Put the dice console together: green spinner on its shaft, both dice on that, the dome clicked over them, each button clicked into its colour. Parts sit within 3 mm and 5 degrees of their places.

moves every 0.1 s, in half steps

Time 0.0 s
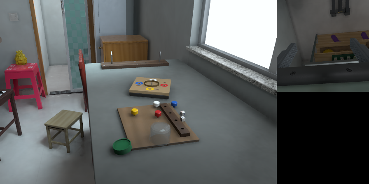C523 R407525298500600500477500597110e328440330

hold
B503500502
B512500508
B523500516
B535500523
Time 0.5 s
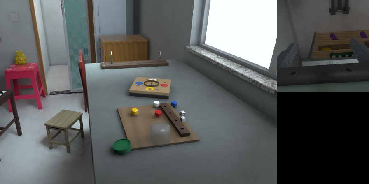C523 R415525303500600500474500596110e332440332

B544499530
B552498535
B558497539
B561494542
B562492543
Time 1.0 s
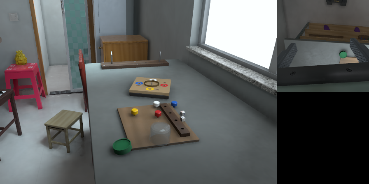C523 R450526327500600500460500592110e361440343

B561491543
B558489541
B552488538
B545488533
B537489528
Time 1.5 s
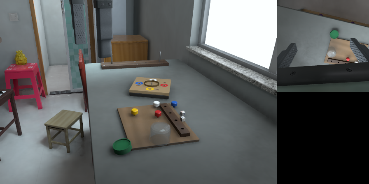C523 R480526351500600500447500585110e392440355

B528491521
B518494514
B508497506
hold
hold
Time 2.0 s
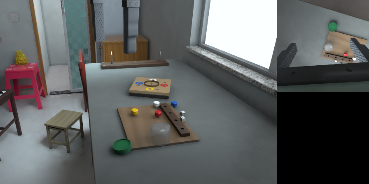C523 R487525357500600500444500583110e401440359

hold
hold
R501500504502504496500
R502500512505506491460
R503500523507512484460
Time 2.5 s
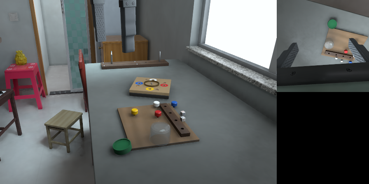C523 R487526358505600502447501585089e399439358

R504498530509518477460
R505498535513518474500
R505500535514518473500
R507514531513520471500
R506528526511520473500
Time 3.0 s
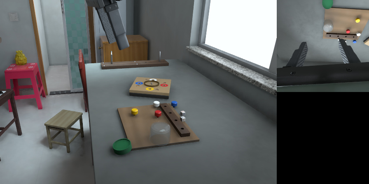C523 R489528367532594510464502593064e387438358

R505548522513518474500
R505564519512516477500
R501582514507510486500
R502598512
R502604509
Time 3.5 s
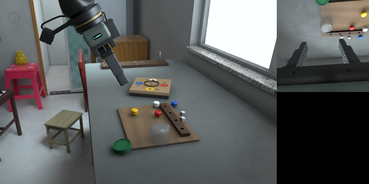C523 R490550372545588512474500596064e393438359

R501602507
R498592504
R498582501
R499580498
R498586501500500500500
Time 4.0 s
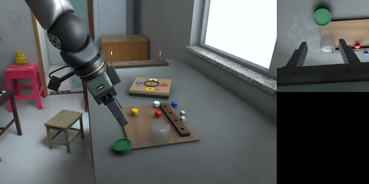C523 R489575372545589512474500597064e416444353

R500580503e587548439
R501560504
R500536503
R500516500
hold
